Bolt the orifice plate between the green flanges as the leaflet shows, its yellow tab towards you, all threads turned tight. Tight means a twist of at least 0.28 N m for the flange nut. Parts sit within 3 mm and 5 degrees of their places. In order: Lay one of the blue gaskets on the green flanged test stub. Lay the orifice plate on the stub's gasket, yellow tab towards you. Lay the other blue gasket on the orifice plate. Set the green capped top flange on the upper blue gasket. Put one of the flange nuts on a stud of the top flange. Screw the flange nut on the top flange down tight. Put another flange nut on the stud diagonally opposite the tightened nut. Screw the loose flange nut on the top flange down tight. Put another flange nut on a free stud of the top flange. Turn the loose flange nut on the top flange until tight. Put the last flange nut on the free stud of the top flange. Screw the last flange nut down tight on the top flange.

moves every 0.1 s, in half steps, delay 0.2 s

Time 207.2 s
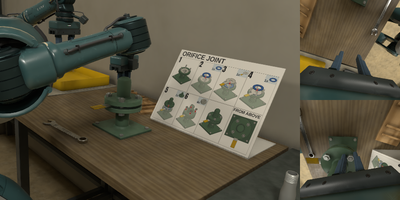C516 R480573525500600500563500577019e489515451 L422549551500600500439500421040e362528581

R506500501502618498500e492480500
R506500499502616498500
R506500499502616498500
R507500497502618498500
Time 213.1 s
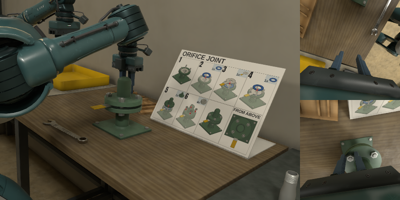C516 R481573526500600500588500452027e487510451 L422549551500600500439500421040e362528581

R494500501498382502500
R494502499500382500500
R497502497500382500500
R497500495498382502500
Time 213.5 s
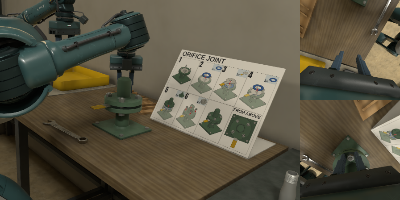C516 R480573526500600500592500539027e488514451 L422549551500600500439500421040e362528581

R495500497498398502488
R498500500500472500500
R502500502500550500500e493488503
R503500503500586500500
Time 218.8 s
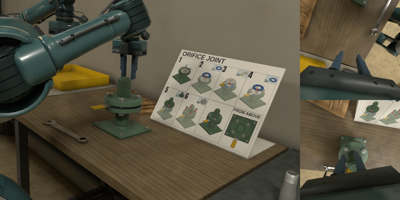C516 R485555519500600500591500460030e488502444 L422549551500600500439500421040e362528581

R551456417
R550468411e527480414
R549476406
R546482403500500502500
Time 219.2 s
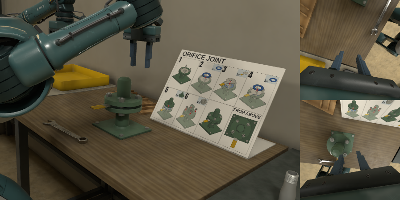C516 R496544501501600500591500460040e495496426 L422549551500600500439500421040e362528581

R544488401
R542492401
R539496398
R535502397
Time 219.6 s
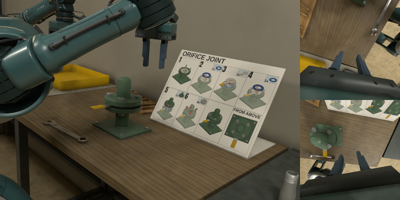C516 R506541479500600501591500460040e499497404 L422549551500600500439500421040e362528581

R533506397e496514407
R529512396e489518408
R524520397e487526409
R519528412
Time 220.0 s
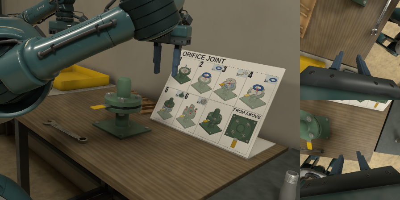C516 R514542456500600501591500460040e498500383 L422549551500600500439500421040e362528581

R512534437
R506530464
R503514486
hold
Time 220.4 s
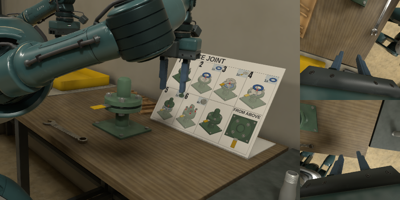C516 R517549441501600500591500459040e496507369 L422549551500600500439500421040e362528581

hold
hold
R500500502500500502500
hold
R500500500
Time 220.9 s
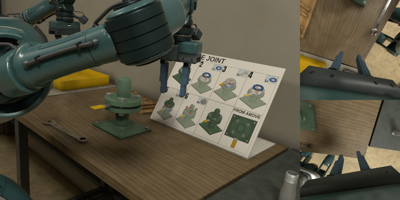C516 R517549441500600500591500459040e496507369 L422549551500600500439500421040e362528581

hold
hold
hold
hold
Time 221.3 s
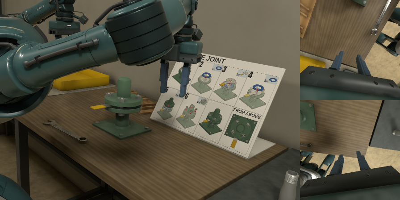C516 R517549441500600500591500459040e496507369 L422549551500600500439500421040e362528581

hold
hold
hold
hold
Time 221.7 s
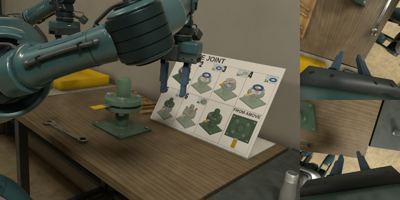C516 R517549441500600500591500459040e496507369 L422549551500600500439500421040e362528581

done
